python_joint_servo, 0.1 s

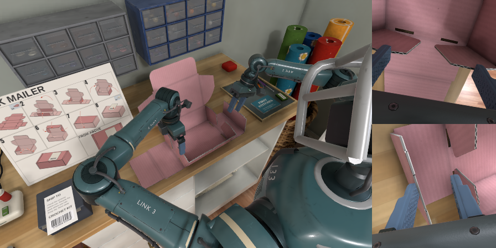R joints 86 52 -79 99 -76 82 -134, 471 -180 102, 0 38 -93, -2 93 38, 43. L joints 101 34 -96 97 -80 89 -27, 464 128 101, -2 -1 -100, -100 -1 2, 108. Torso joints 426. Base. Camera 29 325 706, 59 -34 -73, -54 -84 -4
right.servo_j([1.498, 0.909, -1.378, 1.733, -1.332, 1.428, -2.336])
right.gripper.move(0.043)
left.servo_j([1.758, 0.595, -1.679, 1.689, -1.393, 1.554, -0.479])
left.gripper.move(0.108)
torso.move(0.426)
base.move(0.000, 0.000, 0.000)

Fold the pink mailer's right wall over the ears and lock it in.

right.servo_j([1.407, 0.917, -1.348, 1.729, -1.274, 1.305, -2.387])
right.gripper.move(0.036)
left.servo_j([1.740, 0.600, -1.702, 1.715, -1.441, 1.519, -0.461])
torso.move(0.424)
